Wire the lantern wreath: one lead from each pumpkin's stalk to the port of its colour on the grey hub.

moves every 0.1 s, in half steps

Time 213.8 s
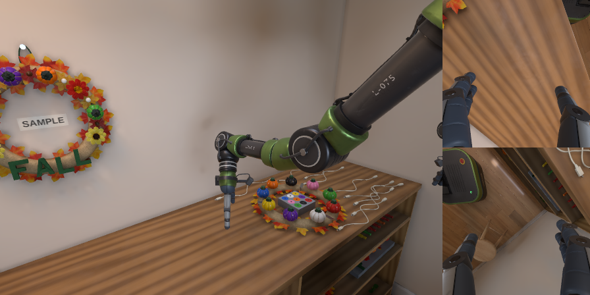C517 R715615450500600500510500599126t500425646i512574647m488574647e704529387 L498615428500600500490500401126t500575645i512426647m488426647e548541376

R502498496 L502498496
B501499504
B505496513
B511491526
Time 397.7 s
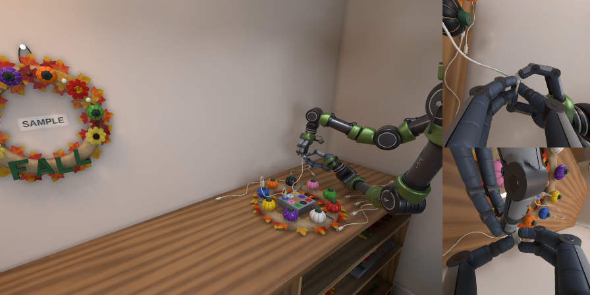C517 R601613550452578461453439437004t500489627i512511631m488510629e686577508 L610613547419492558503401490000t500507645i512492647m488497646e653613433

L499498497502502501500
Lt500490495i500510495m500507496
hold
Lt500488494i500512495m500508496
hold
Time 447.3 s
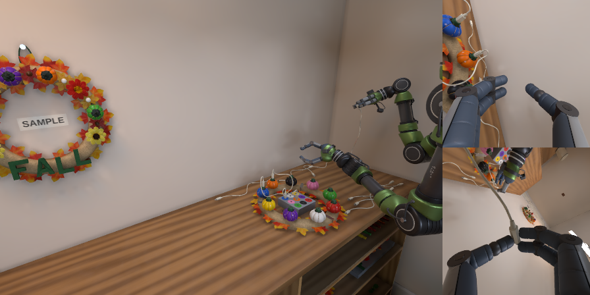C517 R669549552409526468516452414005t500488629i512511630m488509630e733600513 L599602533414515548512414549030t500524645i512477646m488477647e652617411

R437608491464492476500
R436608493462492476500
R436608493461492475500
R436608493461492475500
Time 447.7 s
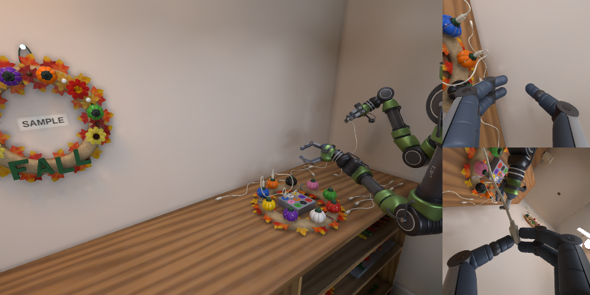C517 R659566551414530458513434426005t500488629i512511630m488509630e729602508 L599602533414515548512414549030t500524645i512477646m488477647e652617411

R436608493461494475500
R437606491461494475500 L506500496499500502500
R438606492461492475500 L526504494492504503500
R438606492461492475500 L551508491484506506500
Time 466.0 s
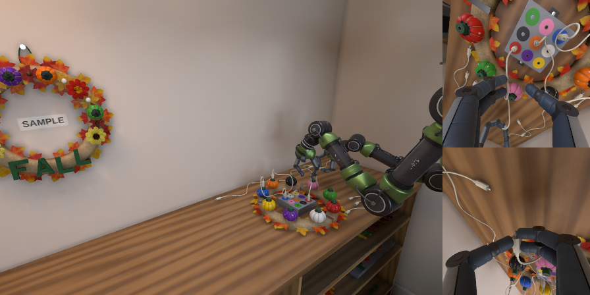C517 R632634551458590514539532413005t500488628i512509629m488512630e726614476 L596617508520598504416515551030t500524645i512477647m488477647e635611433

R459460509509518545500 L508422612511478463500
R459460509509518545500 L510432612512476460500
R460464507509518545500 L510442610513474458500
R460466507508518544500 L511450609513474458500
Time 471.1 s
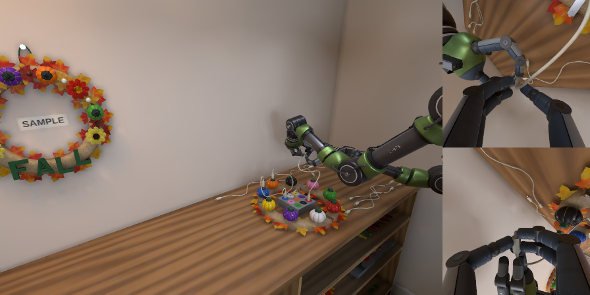C517 R612618556418540541483551416005t500488628i512509629m488512630e727615472 L608610554565566538424559527014t500516645i512485646m488486646e623594457

L501500498t500501500
hold
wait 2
L503498497502498501500t500496500i500503500m500504500
Lt500495500i500504500
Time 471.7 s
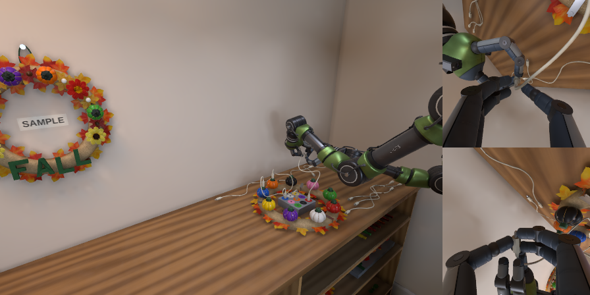C517 R612618556418540541483551416005t500488628i512509629m488512630e727615472 L608610554565566538424559527015t500517645i512484646m488485646e623595457

Lt500495500i500504500m500504500
Lt500495500i500504500m500505500
Lt500495500i500504500
Lt500495500i500504500m500505500
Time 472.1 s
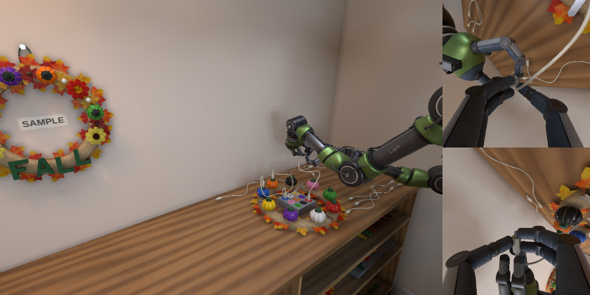C517 R612618556418540541483551416005t500488628i512509629m488512630e727615472 L608610554564566539423559527003t500510646i512489646m488491647e624595456

Lt500495500i500504500m500505500
Lt500496500i500504500m500505500
Rt500507497m500491496 Lt500496498i500502499m500502499
Lt500488494i500509496m500507496
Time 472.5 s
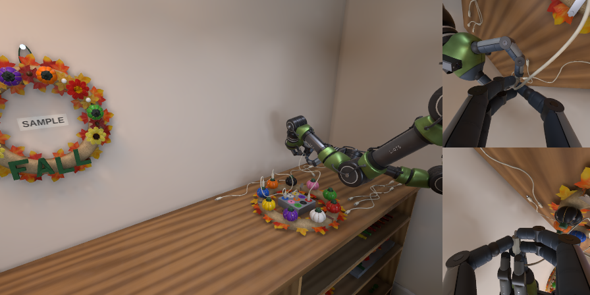C517 R612618556418540541483551416005t500488628i512509629m488511630e727615472 L608610554564566539423559527000t500507646i512491647m488495646e624595456

Lt500478488i500518492m500515492
Lt500476485i500521490m500517491
Lt500479488i500519492m500513494
Lt500477486i500520490m500513493
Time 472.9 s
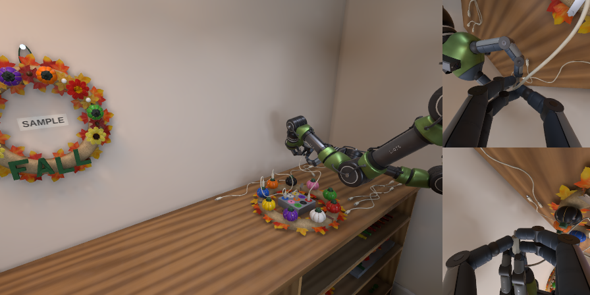C517 R612618556418540541483551416005t500488628i512508629m488511630e727615472 L608610554564566539423558527000t500505645i512491647m488500644e624595456

Rt500509496i500495498 Lt500475484i500522489m500514492
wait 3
Rt500504498i500497499m500495498
Rt500500499i500499500m500499500
Rt500498500i500501500m500501500
Rt500497500i500503500m500503500
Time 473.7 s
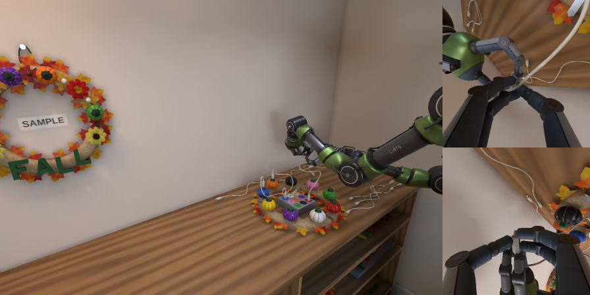C517 R612618556418540541483551416006t500487629i512508629m488512631e727615472 L608610554564566540423558527000t500505645i512491647m488501644e624595456

Rt500497500i500505500m500504499
Rt500494500i500509500m500506499
Ri500508501m500505500 Lt500480489i500518492m500510495
Lt500486493i500514494m500505497
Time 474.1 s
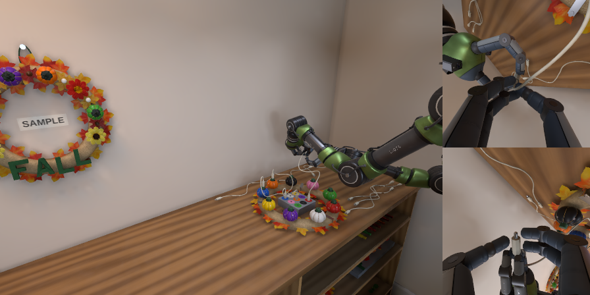C517 R612618556418540541483551416019t500481629i512516629m488517630e727615472 L608610554564566539423559527000t500505644i512491647m488501644e624595456

Rt500499501 Lt500489495i500511496m500503499
Ri500501501 Li500511495
hold
hold
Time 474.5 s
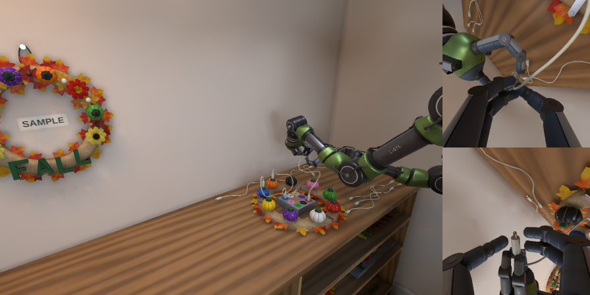C517 R612618556418540541483551416022t500480630i512519630m488519630e727615472 L608610554564566539424559527000t500505645i512491647m488499645e624595456

R517498490
R544496473
R571498449499500497500 L502494486498504504500
R586502428498498490500 L498484462498510510500
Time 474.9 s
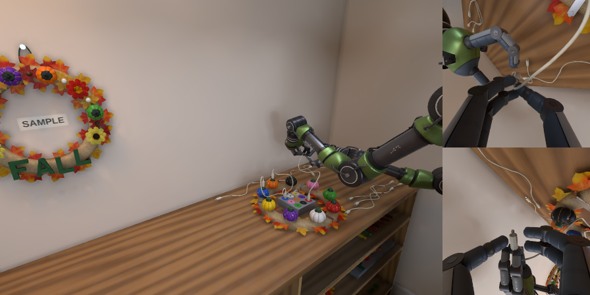C517 R616618553418540541483551416022t500480630i512519631m488519630e732616469 L608610554564566539423558527000t500505645i512491647m488499645e624595456

R587508411495494481500 L497478440499518519500
R581514404493488469500 L498476421498524525500
R570516404492484462500 L502480412497528529500
R560520408491484455500 L503480404494532530500
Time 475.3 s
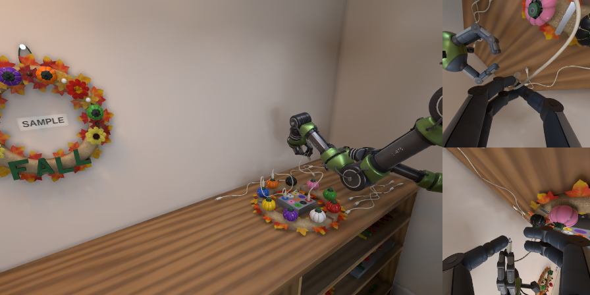C517 R630620539422552536493550414022t500480630i512519631m488519630e745618461 L608607543560574532420550535000t500505645i512491647m488499645e625598453

R551522413489482452500 L507484399493532532500t500486492i500513494m500507496
R545522419489482452500 L508484393491534531500t500483491i500515493m500509495
R540522424489482452500 L509486389491534531500t500481489i500517492m500511494
R538524425489482452500 L512488384489534532500t500479488i500520491m500512494
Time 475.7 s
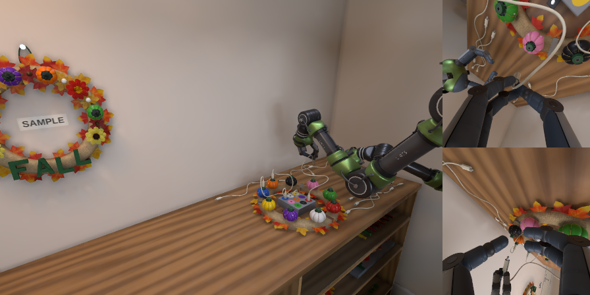C517 R638624526435572526513544411022t500480630i512519631m488519630e749618458 L609605527551584519420538547000t500504644i512491647m488500644e628603447

R534526428488482450500 L512490382492532534500t500477485i500522489m500514492
R532526429488482450500 L514492382496532535500t500476485m500514492
R531528431488482450500 L515496381500530537500
R528530432488482452500 L515500376500528537500t500478486
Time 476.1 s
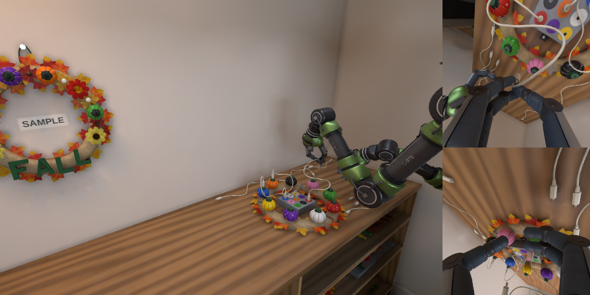C517 R643629515455588517532533411022t500480630i512519631m488519630e748618459 L610604508536593509423524560000t500502643i512491647m488500644e633608438

R528532434489484452500 L516506372499526534500
R525534435489484452500 L517512371496524531500
R527538435489484452500 L515522374493520523500
R525544435489484454500 L514532382488514514500
